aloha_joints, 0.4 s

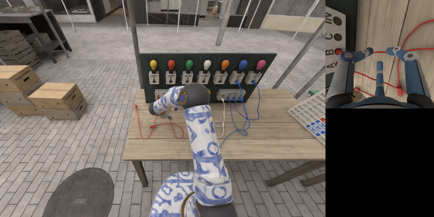R joints -8 48 21 99 94 -44 116, 639 114 80, 54 -32 -78, -71 32 -63, 36, tips 0 -26 147, 23 13 146, -22 13 146. Torso joints 568. Base. Head 0 46. Camera 21 151 774, 70 0 -72, 0 -100 0
[-0.138, 0.832, 0.371, 1.728, 1.639, -0.766, 2.033, 0.25, 0.000, -0.026, 0.147, 0.023, 0.013, 0.146, -0.022, 0.013, 0.146, 0.568, 0.000, 0.000, 0.000, 0.001, 0.799]

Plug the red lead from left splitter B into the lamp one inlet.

[0.054, 0.873, 0.610, 1.632, 2.179, -0.770, 1.779, 0.25, 0.000, -0.027, 0.147, 0.023, 0.013, 0.146, -0.022, 0.012, 0.147, 0.569, 0.000, 0.000, 0.000, 0.001, 0.799]
